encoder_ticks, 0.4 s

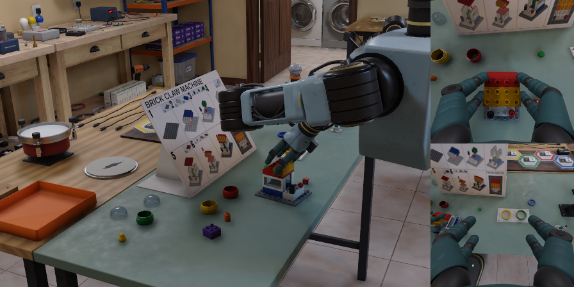R joints 69 111 -71 134 -91 41 -81, 439 -359 263, 66 21 -72, 31 -95 0, 84, tips 19 -51 131, 19 50 131, -19 50 131, -19 -50 131. L joints 75 3 -102 100 -143 92 19, 437 -63 98, 60 7 -80, 11 -99 0, 44, tips 19 30 131, 19 -30 131, -19 -37 132, -19 36 131. Torso joints 703. Base. Camera -382 1065 669, 64 -68 -35, -74 -67 -4
2833,3310,1245,3570,1009,2514,1129,84,19,-51,131,19,50,131,-19,50,131,-19,-50,131,2898,2079,885,3186,425,3097,2267,44,19,30,131,19,-30,131,-19,-37,132,-19,36,131,703,0,0,2048

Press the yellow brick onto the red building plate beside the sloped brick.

2834,3311,1247,3571,1010,2516,1129,84,19,-50,131,19,51,131,-19,50,131,-19,-50,131,2901,2080,886,3192,427,3101,2268,85,19,50,131,19,-50,131,-19,-15,129,-19,16,129,703,0,0,2048
